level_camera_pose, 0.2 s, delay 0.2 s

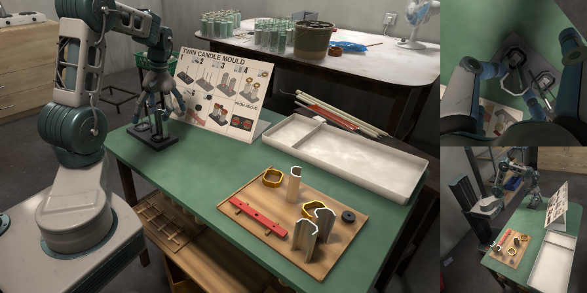R -210 485 939, -7 100 -5, -66 -2 75, 40, tips 0 -29 157, 97 0 155, 0 31 157, -98 0 155. Base. Camera 602, 0 55 83, 100 0 0
R447621485493600495434498575040t500500500i500500500m500500500r500500500 B500500500

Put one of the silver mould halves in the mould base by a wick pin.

R447622485t500498500i501500500m500502500r499500500
